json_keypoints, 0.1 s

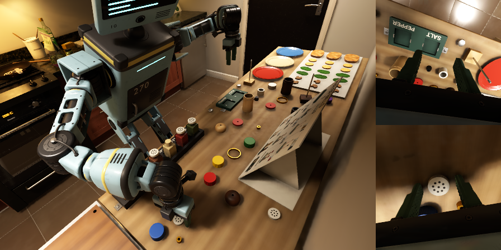R 582 -368 852, 1 0 -100, 98 19 1, 56. L 345 378 1043, 1 1 -100, -9 100 1, 55. Base. Camera 844 -543 1479, -53 56 -64, 78 62 -10
{"right": {"points": [581.4, -368.5, 972.3, 544.9, -375.4, 852.0, 619.7, -360.7, 852.6]}, "left": {"points": [344.1, 377.1, 1163.1, 341.7, 415.3, 1043.4, 348.2, 341.0, 1042.8]}, "base": [0.0, 0.0, 0.000]}

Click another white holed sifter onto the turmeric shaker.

{"right": {"points": [580.3, -368.6, 972.2, 544.8, -375.3, 851.6, 619.7, -360.7, 852.9]}, "left": {"points": [344.2, 377.1, 1163.0, 341.8, 415.3, 1043.3, 348.2, 341.0, 1042.7]}, "base": [-0.1, 0.0, 0.000]}
